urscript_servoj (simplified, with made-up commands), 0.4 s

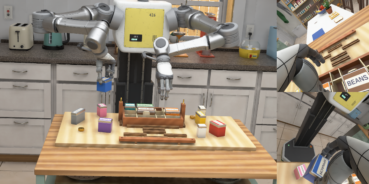R joints 63 68 -59 112 124 -88 -86, 496 -254 208, 0 0 -100, -78 62 0, 53, tips 13 16 134, 26 85 135, 7 85 135, -11 47 60. L joints 78 37 -92 122 38 -86 111, 580 4 162, 0 0 -100, -100 -3 0, 77, tips 11 -4 134, 26 -97 136, 7 -97 136, -11 -43 71. Torso joints 828. Base. Camera 2474 -484 715, -94 19 -27, 18 98 5
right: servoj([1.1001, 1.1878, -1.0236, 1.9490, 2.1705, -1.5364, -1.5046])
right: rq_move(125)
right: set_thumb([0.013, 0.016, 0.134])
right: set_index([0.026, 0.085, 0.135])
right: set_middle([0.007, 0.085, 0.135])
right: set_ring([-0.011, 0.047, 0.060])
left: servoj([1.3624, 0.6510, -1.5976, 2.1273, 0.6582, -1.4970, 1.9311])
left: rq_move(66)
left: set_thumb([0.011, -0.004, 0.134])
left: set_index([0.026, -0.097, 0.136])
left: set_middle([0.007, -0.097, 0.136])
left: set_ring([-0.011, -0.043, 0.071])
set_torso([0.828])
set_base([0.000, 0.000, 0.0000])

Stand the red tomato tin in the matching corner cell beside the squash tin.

right: servoj([1.2043, 0.9575, -1.0711, 1.8288, 2.1347, -1.6807, -1.6279])
right: rq_move(162)
right: set_thumb([0.014, 0.036, 0.131])
right: set_index([0.025, 0.075, 0.133])
right: set_middle([0.006, 0.075, 0.133])
left: servoj([1.3273, 0.8037, -1.5988, 2.0444, 0.6560, -1.3753, 1.8553])
left: set_ring([-0.011, -0.044, 0.070])
set_torso([0.829])
set_base([0.000, 0.000, 0.0005])
